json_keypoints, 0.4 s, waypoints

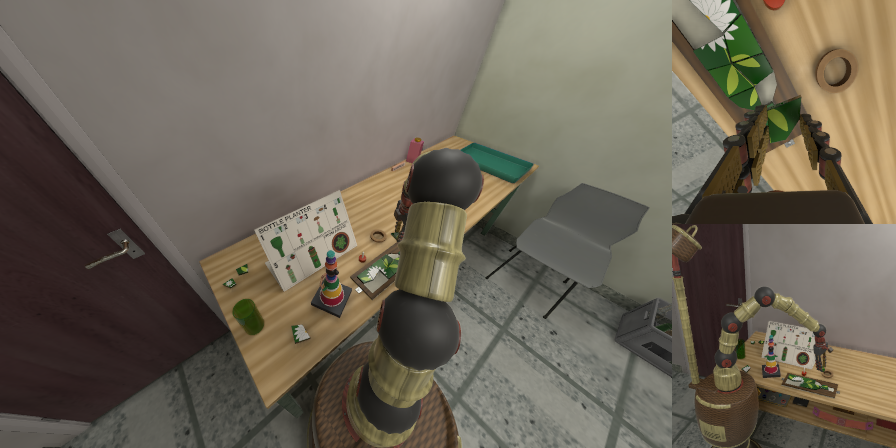R 371 -517 163, 9 -13 -99, 89 -44 14, 37. Base. Camera 37 133 888, 54 -46 -70, -64 -77 0
{"arm": {"points": [359.5, -500.4, 281.2, 345.2, -504.0, 158.7, 396.2, -529.1, 166.9]}, "base": [0.0, 0.0, 0.000]}

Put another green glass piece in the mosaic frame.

{"arm": {"points": [382.6, -518.9, 199.3, 343.1, -509.0, 83.4, 394.0, -521.3, 77.0]}}
